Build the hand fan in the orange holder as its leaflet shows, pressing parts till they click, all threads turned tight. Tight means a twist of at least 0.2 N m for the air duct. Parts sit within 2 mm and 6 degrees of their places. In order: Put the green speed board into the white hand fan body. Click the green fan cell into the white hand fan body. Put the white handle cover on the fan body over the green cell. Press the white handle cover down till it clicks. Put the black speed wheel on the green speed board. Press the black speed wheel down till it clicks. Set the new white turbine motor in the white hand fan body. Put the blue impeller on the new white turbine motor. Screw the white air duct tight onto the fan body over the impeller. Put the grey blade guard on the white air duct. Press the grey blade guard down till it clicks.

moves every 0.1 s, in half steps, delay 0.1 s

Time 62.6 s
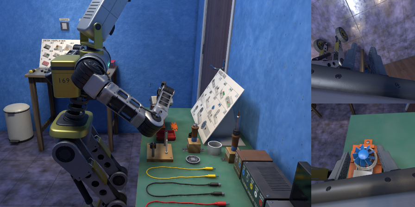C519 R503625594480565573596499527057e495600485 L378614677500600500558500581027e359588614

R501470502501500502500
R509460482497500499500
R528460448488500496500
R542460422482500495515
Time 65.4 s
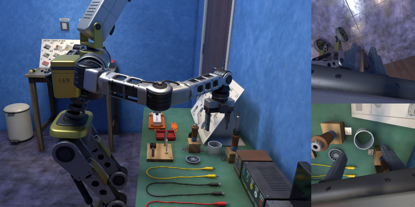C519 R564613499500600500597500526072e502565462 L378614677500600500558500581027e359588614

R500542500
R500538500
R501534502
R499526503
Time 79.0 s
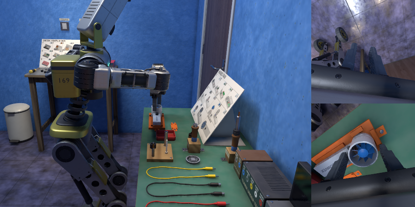C519 R503625593500600500532500595062e503566521 L378614677500600500558500581027e359588614

hold
R500500500500508500500
R500500500500546500494e499510498
R500500500500584500500
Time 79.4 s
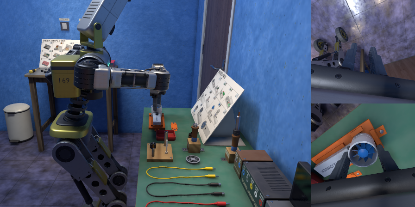C519 R503625593500600500534500594057e503566521 L378614677500600500558500581027e359588614

R500502500500602500500
R498502501500606500500
R498502501500606500500
R499502498500606500500
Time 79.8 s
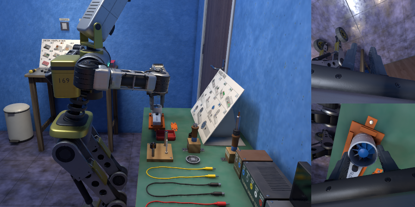C519 R503625593500600500587500549057e503568521 L377614677500600500558500581027e359588614

R499502498502606499500
R500502500500606500500
R500502500501606502500e497516502
R500502500502606499500
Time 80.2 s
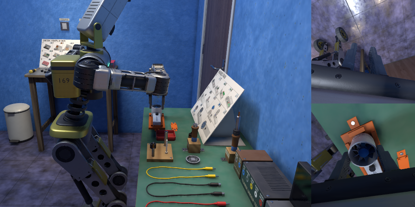C519 R503625593500600500596500472057e503570521 L377614677500600500558500581027e359588614

R500502500500606500500
R500502500500606500500
R500502500500606500500
R500502500500604500500e494520499
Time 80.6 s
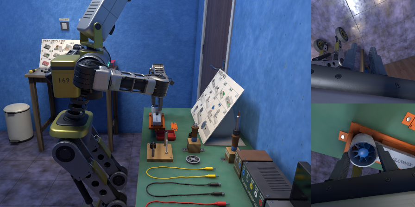C519 R503625593500600500546500411057e502573521 L377614677500600500558500581027e359588614

R500502500500604500500
R501504502500606500500
R501504502502606499500
R500504500502602499500
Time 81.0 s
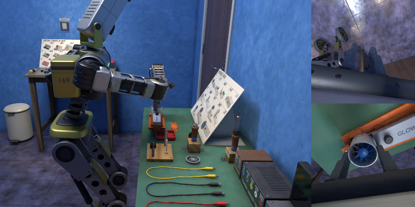C519 R503626593500600500469500405057e501576521 L377614677500600500558500581027e359588614

R500504500500582500500
R500504500500558500500
R500504500500532500500
hold
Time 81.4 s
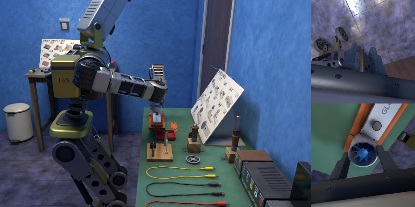C519 R503626593500600500421500439058e500579521 L377614677500600500558500581027e359588614

R500502500500506500500
hold
hold
R500502500500502500511
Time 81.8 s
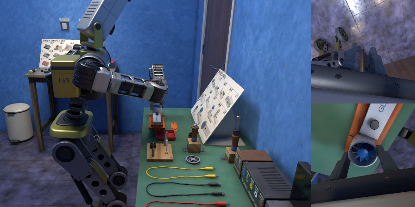C519 R503626593500600500418500442057e500579521 L378614677500600500558500581027e359588614

hold
hold
hold
R500496500
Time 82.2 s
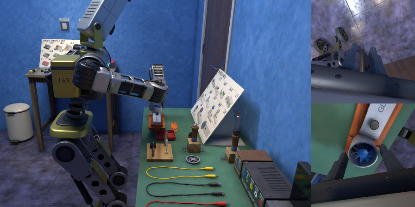C519 R503626593500600500418500443068e500579521 L378614677500600500558500581027e359588614

R500480500
R500464500500494500500
R500470500500464500500e509472499
R500488500500430500500e509470496
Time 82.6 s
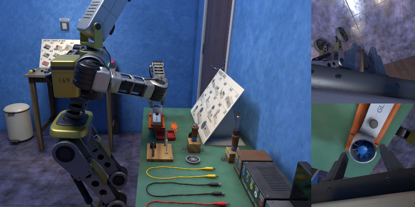C519 R503621593500600500421500439068e501577522 L378614677500600500558500581027e359588614

R500500500500416500500e508476497
R500502500500412500500
R500500500500412500500
R502494496502418499500
